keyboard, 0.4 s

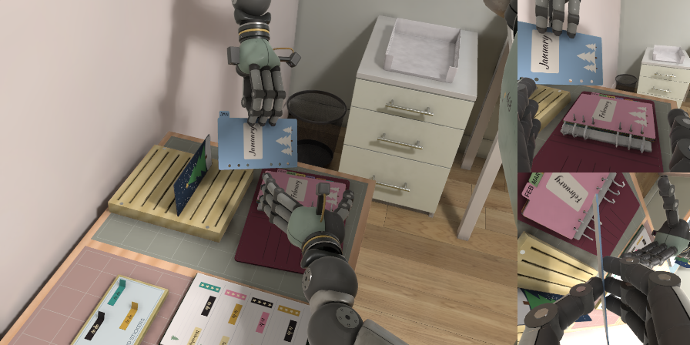R 34 576 865, 11 73 -67, 46 -64 -62, 0, tips 0 -8 144, 23 7 146, 0 6 146, -23 6 146. L 121 637 722, -5 16 99, 100 8 4, 126, tips 0 76 145, 23 -74 147, 0 -74 147, -23 -74 147. Base. Camera 747, 4 63 77, 100 -6 0

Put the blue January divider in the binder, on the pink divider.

R> d41 f29 w12 k10 e10 l6
